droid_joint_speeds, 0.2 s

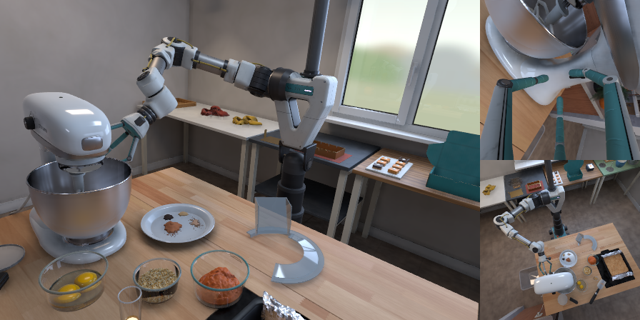R joints 116 53 -124 104 -136 47 -41, 733 -274 144, 82 -6 -57, 23 -88 42, 58, tips 0 -34 199, 37 7 199, -29 17 200. Torso joints 396. Base. Camera 1115 559 493, -74 -57 -34, -63 77 8

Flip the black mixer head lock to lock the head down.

[0.00, 0.02, -0.01, 0.00, 0.00, -0.01, -0.01, 0.69, 0.000, 0.000, 0.000, -0.012, 0.017, 0.000, 0.000, 0.000, 0.000, 0.000, 0.000, 0.000, 0.00]
